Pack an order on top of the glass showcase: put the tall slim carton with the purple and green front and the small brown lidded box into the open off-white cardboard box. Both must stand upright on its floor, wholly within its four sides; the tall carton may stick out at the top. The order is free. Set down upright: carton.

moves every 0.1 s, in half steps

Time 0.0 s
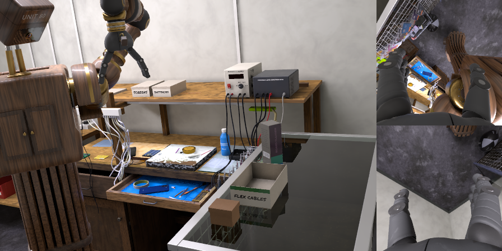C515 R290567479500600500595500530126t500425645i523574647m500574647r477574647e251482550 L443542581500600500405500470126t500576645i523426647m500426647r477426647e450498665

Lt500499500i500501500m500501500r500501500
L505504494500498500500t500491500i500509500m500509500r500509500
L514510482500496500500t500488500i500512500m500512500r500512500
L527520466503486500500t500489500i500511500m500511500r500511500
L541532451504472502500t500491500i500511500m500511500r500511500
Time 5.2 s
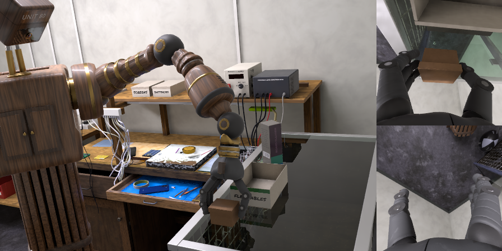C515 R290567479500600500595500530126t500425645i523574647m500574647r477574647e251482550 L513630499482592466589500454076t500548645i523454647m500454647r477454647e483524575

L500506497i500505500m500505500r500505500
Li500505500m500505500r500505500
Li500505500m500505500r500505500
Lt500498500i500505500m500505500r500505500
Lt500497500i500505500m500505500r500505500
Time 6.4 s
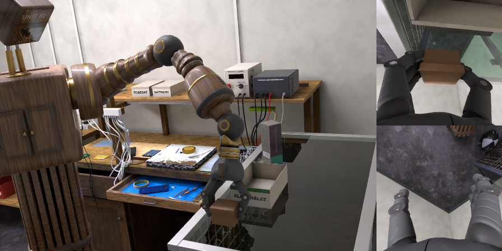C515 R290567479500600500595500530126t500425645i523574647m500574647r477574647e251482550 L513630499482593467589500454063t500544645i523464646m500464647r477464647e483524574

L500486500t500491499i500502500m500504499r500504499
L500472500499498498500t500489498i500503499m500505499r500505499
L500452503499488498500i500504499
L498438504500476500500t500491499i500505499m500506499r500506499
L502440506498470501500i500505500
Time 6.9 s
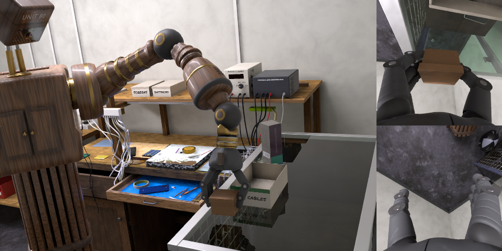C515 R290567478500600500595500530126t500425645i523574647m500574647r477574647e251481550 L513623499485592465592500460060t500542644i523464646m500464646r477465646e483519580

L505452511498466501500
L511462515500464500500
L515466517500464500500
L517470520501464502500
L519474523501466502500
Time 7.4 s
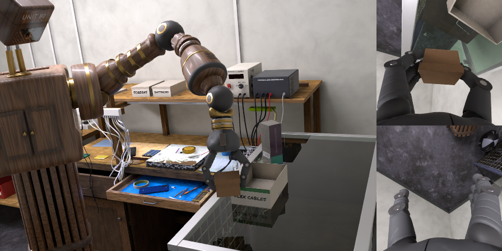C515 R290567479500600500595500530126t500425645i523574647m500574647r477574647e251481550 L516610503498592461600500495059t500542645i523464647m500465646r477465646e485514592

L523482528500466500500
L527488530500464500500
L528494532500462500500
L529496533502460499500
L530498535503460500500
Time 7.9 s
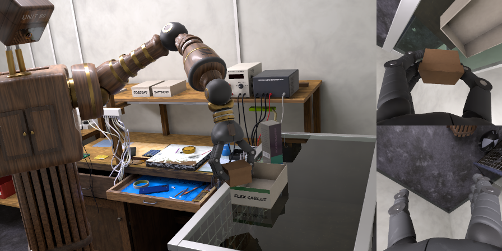C515 R290567479500600500595500530126t500425645i523574647m500574647r477574647e251482550 L524607511511592463596500529059t500542645i523464647m500465646r477465646e488516604

L530498535501458502500
L533500538500456500500
L535500541500454500500
L538500542500450500500
L539500543500448500500
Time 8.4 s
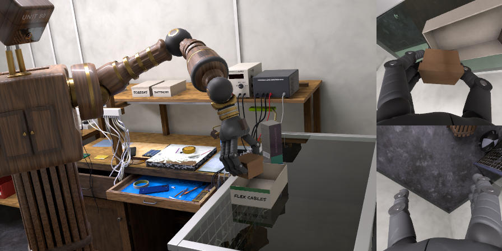C515 R290567479500600500595500530126t500425645i523574647m500574647r477574647e251482550 L534607522525592471575501566059t500542645i523464647m500465646r477465646e491522614

L540500545502448499500
L542500544502452499500
L534500537500466500500
L524500527500482500500
L512498516
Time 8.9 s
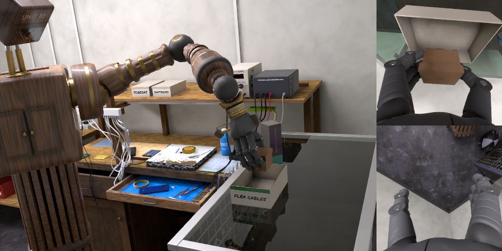C515 R290567479500600500595500530126t500425645i523574647m500574647r477574647e251482550 L543608532533592481548501588059t500542645i523464647m500465646r477465646e493528619

L504498505502498499500
hold
hold
L498500501
hold
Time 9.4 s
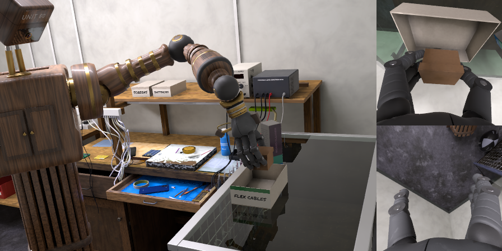C515 R290567478500600500595500530126t500425645i523574647m500574647r477574647e251482550 L544607533534592483546500589059t500542645i523464647m500465646r477465646e493528619

L500506500
L498516494
L496532491
L497548490500502500500
L500556493
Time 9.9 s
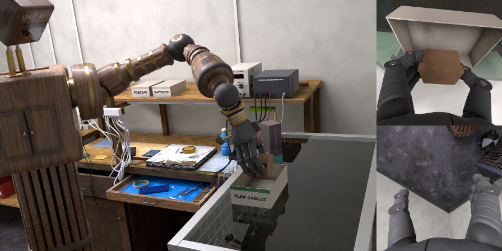C515 R290567479500600500595500530126t500425645i523574647m500574647r477574647e251482550 L543615531534592482547499588059t500542645i523464647m500465646r477465646e493527614

L499560498
L498554501
R500498503 L501540502
L500526500
L497520500
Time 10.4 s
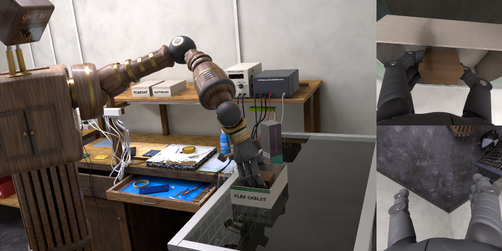C515 R290567479500600500595500530126t500425645i523574647m500574647r477574647e251482550 L544628531534592482547500588059t500542645i523464647m500465646r477465646e493528607

L498514501
hold
hold
hold
hold
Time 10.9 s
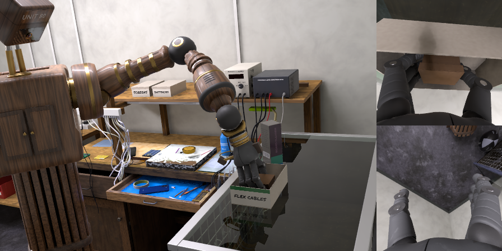C515 R290567479500600500595500530126t500425645i523574647m500574647r477574647e251482550 L544630531534592482547500588059t500542645i523464647m500465646r477465646e493529607

hold
hold
L499498498
hold
hold
L500498503
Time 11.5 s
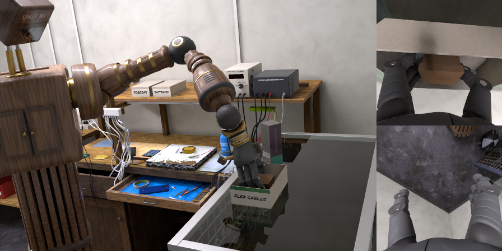C515 R290567479500600500595500530126t500425645i523574647m500574647r477574647e251482550 L543629531534592482547500588059t500542645i523464647m500465646r477465646e493528606

hold
Lt500493500i500504499m500504500r500504500
L500502500t500498500i500501500m500501500r500501500
L500504500t500501500i500499500m500499500r500499500
L500504500t500502500i500498500m500498500r500498500
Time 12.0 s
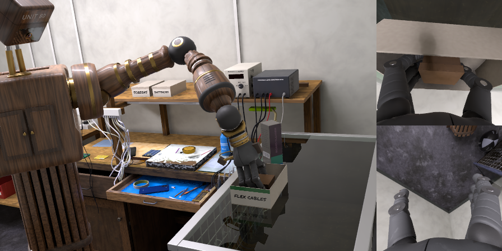C515 R290567479500600500595500530126t500425645i523574647m500574647r477574647e251482550 L543630531534592482547500588062t500543645i523464646m500464647r477464646e493529606

Lt500503500i500496500m500496500r500496500
L500500500t500504500i500494500m500495500r500495500
L501498502t500508500i500487500m500490500r500490500
L502496503t500506500i500486500
L501492504t500502500i500492500
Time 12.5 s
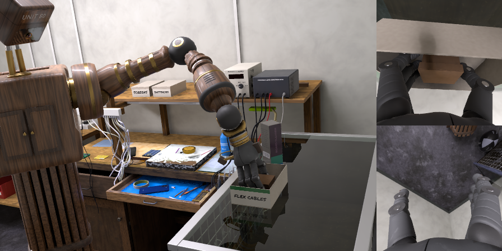C515 R290567479500600500595500530126t500425645i523574647m500574647r477574647e251482550 L544629532534592482547500588078t500550645i523452646m500455647r477455647e493529607

L500480503i500498500r500497500
L500468500
L500452500i500502500
L498436501501502502500
L501418502502508506500
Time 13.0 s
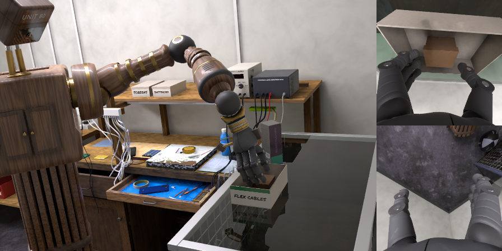C515 R290567479500600500595500530126t500425645i523574647m500574647r477574647e251482550 L544619532534592482548500588078t500549645i523452646m500453646r477453647e493528613

L502408503505512511500
L504410509509518513500
L508416514511522515500
L512424523512522516500
L516432535515524517500
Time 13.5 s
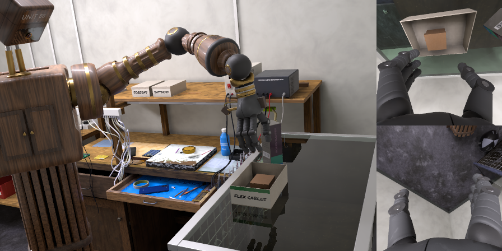C515 R290567479500600500595500530126t500425645i523574647m500574647r477574647e251482550 L545596535519597485562500579078t500549645i523453646m500453646r477453647e490521615

L522440554515526517500
L528450569516528515500
L532464581519528516500
L535474589522528516500
L536482590522530514500
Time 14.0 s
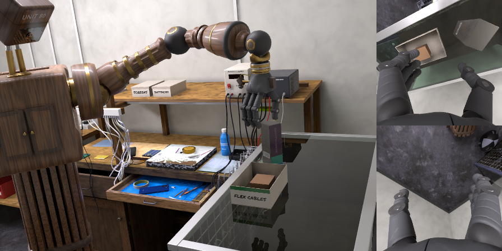C515 R290567479500600500595500530126t500425645i523574647m500574647r477574647e251482550 L552583554501600498580500560078t500549645i523453646m500453646r477453647e490520615

L535486589521528512500
L534488584521524512500
L530490575519522509500
L522492558514514505500
L514496539508506501500
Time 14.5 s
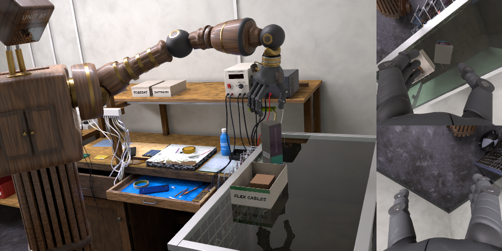C515 R290567479500600500595500530126t500425645i523574647m500574647r477574647e251482550 L560580575492599514591501541078t500549645i523453646m500453646r477453647e491523612

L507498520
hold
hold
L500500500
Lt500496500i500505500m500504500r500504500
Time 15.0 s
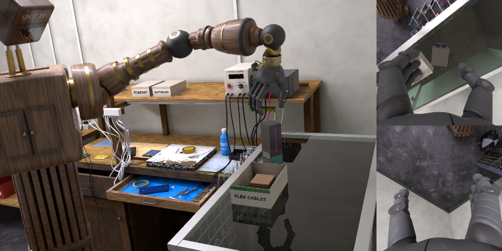C515 R290567479500600500595500530126t500425645i523574647m500574647r477574647e251482550 L561580578493598516591500541078t500549645i523453646m500453646r477453647e491523612

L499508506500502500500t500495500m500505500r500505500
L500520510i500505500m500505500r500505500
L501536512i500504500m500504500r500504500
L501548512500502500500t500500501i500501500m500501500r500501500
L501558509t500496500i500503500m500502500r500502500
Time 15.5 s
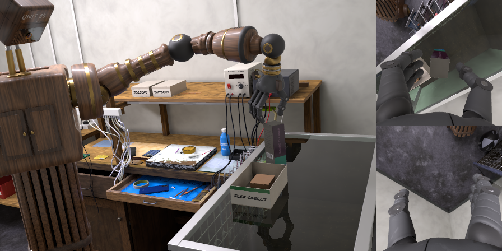C515 R290567479500600500595500530126t500425645i523574647m500574647r477574647e251482550 L561587580493598516592500539069t500545645i523458646m500458646r477458647e493527616

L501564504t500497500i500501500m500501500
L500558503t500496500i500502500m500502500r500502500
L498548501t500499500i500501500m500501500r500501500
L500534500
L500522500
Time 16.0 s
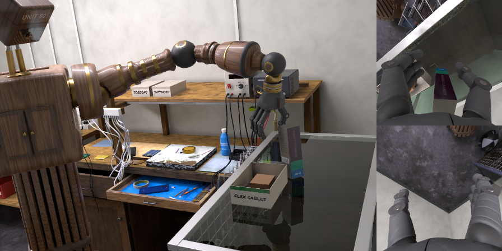C515 R290567479500600500595500530126t500425645i523574647m500574647r477574647e251482550 L561602581493598516592500539064t500542645i523460646m500460647r477460647e494533618

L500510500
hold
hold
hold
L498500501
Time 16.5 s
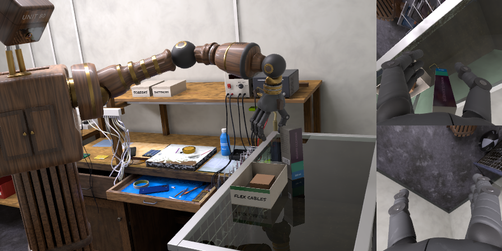C515 R290567479500600500595500530126t500425645i523574647m500574647r477574647e251482550 L561603580493598516592500539064t500542645i523460646m500460647r477460647e494534618

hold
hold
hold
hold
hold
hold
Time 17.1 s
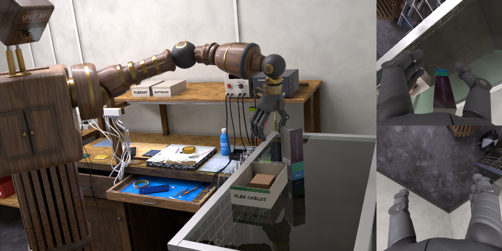C515 R290567479500600500595500530126t500425645i523574647m500574647r477574647e251482550 L561603581493598516592500539064t500542645i523460646m500460647r477460647e494534619

L506498495497500500500t500503500i500497500m500497500r500497500
L516498488493502497500
L526498481485502493500
L530500473480500490500
L528502467477500489500
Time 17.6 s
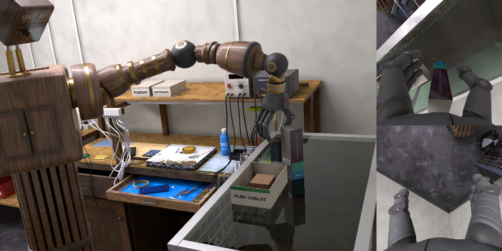C515 R290567479500600500595500530126t500425645i523574647m500574647r477574647e251482550 L566603576498600507592500538069t500544645i523457646m500457647r477457647e494533616

L523502461476502490500
L521502458474502492500
L520502456476500490500
L515504459483500493500
L513502466489502495500
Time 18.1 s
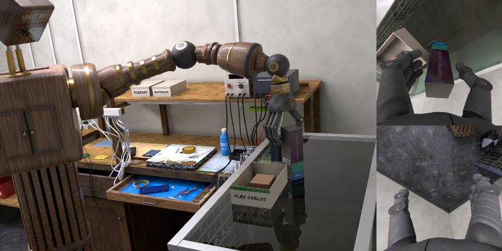C515 R290567479500600500595500530126t500425645i523574647m500574647r477574647e251482550 L572604566505599487593500538070t500544645i523457646m500457647r477457647e495533614

L511500475
L508500480
L505500489
hold
hold
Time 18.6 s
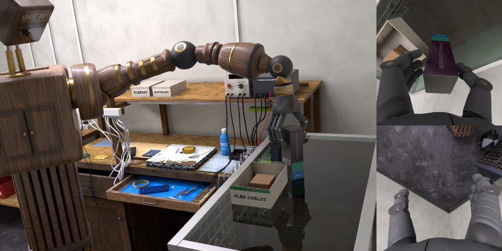C515 R290567479500600500595500530126t500425645i523574647m500574647r477574647e251482550 L574604560506599484593500537070t500544645i523457646m500457647r477457647e494533607

hold
hold
hold
L500502500t500495500i500505500m500505500r500505500
L501504502
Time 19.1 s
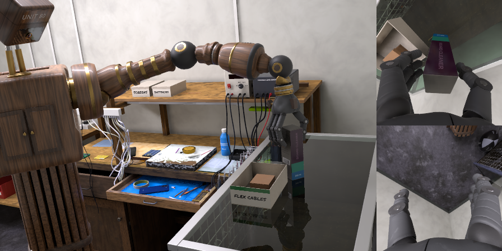C515 R290567479500600500595500530126t500425645i523574647m500574647r477574647e251482550 L574604560506598484593500537070t500544645i523457646m500457647r477457647e494533608

Li500505500m500505500r500505500
Lt500495500i500505500m500505500r500505500
Lt500495500i500505500m500505500r500505500
L500500500t500495500i500505500m500505500r500505500
Lt500495500i500505500m500505500r500505500
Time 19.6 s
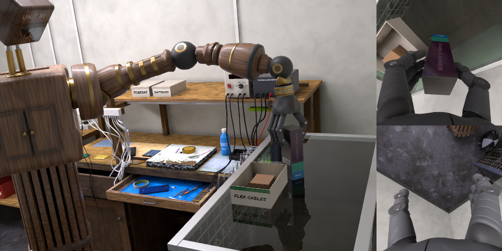C515 R290567479500600500595500530126t500425645i523574647m500574647r477574647e251482550 L574605560506598484593500537056t500538645i523465647m500464647r477464647e495533607

Lt500495500i500505500m500505500r500505500
Lt500495500i500505500m500505500r500505500
Lt500495500i500505500m500505500r500505500
Lt500495500i500505500m500505500r500505500
Lt500497500i500501500m500501500r500501500
Lt500494498i500502499m500502499r500502499
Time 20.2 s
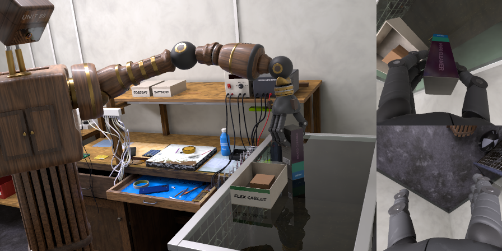C515 R290567479500600500595500530126t500425645i523574647m500574647r477574647e251482550 L574605560506598484593500537045t500533645i523471647m500471647r477470647e494533607

Lt500490498i500503499m500503499r500503499
Li500504499m500504499r500504499
L498496501t500491498i500505499m500505499r500506499
L498486501
L500470500500498500500
L499450498500490500500
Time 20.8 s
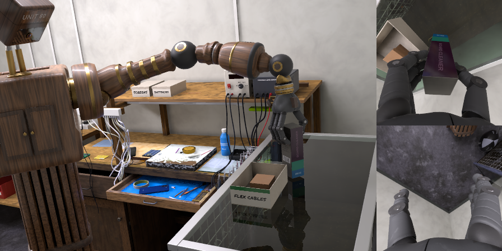C515 R290567479500600500595500530126t500425645i523574647m500574647r477574647e251482550 L574602560506598484593500537044t500531645i523470646m500470647r477470647e494532608

L494434499500480500500
L486432495500472500500
L477440492500468500500
L472450488500466500500
L467460485500466500500
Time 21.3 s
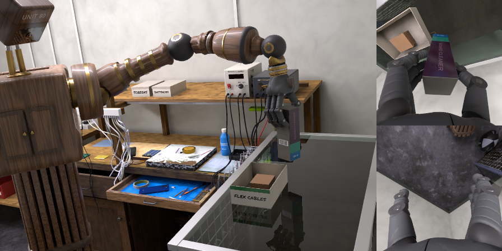C515 R290567479500600500595500530126t500425645i523574647m500574647r477574647e251482550 L570587558510598486580500560044t500531645i523470646m500470647r477470647e492525613

L461472481500468500500
L456482480500470500500
L452488478500470500500
L452492478498470501500
L452496478498470501500
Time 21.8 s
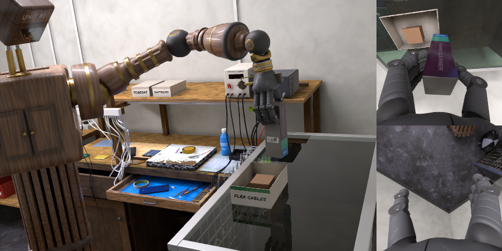C515 R290567479500600500595500530126t500425645i523574647m500574647r477574647e251482550 L559582553514598490559500581044t500531645i523470646m500470647r477470647e491523621

L452498478500472500500
L459498481501480502500
L469498485500488503500
L483498493498494501500
L494498499
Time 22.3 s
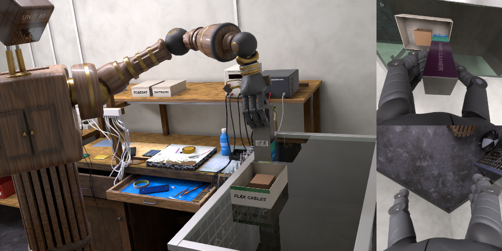C515 R290567479500600500595500530126t500425645i523574647m500574647r477574647e251482550 L549582548515598492545500589044t500531645i523470646m500470647r477470647e490522622

hold
hold
hold
hold
L498510501
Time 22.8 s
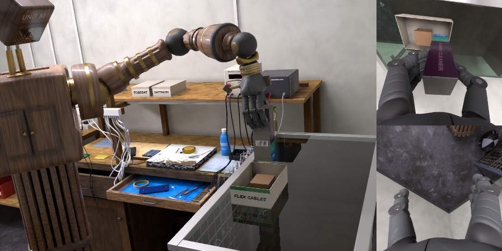C515 R290567479500600500595500530126t500425645i523574647m500574647r477574647e251482550 L549582548515598492545500589044t500531645i523470646m500470647r477470647e490522622

L498524501
L501540502
L501552502
L500560500
L500556500
